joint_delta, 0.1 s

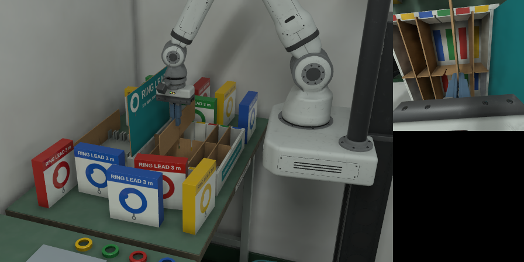R joints -7 25 129 -3 27 -74, 459 41 149, 0 -3 -100, 99 -11 0, 2. Torso joints 579. Base. Camera 98 1380 772, 19 -88 -43, -98 -22 1

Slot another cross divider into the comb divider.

R503506502499492499498 B500500500
